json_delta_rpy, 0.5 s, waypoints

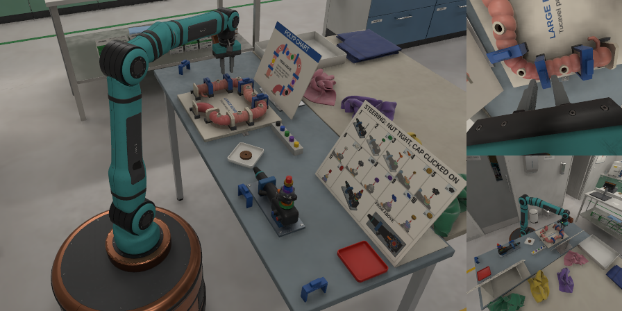R 681 149 959, 0 0 -100, -94 35 0, 28. Base. Camera -420 -1108 1848, 52 58 -63, 74 -67 0

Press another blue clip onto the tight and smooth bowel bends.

{"arm": {"position": {"x": -16.1, "y": 187.7, "z": -0.2}, "rotation": {"roll": 0.0, "pitch": 0.2, "yaw": -35.2}}}
